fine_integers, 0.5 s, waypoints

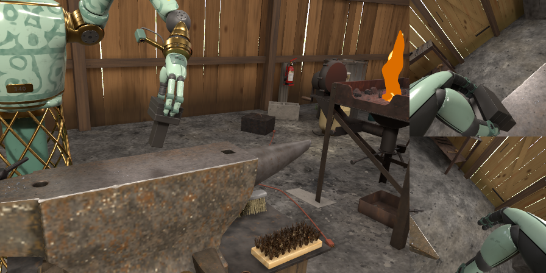R 427 -276 1017, 0 0 -100, 100 0 0, 81, tips 13 -10 103, 18 89 104, 3 90 105. L 461 258 951, -5 -27 -96, -99 11 2, 50, tips 13 -7 105, 17 -69 106, 3 -69 106. Camera 1112 -12 1113, -83 47 -31, 48 87 3
42653,-27595,101655,-22206,-22195,18,8060,1258,-1032,10331,1784,8896,10429,337,8961,10529,46101,25767,95109,19393,-21685,2482,4963,1301,-693,10474,1673,-6911,10554,286,-6922,10550

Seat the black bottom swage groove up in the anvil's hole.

42570,-27536,101695,-22214,-22201,19,8060,1258,-1031,10331,1784,8896,10429,337,8960,10529,45297,37310,95422,21234,-22008,974,3504,1570,-4388,9477,1671,-4489,10058,361,-5433,10199
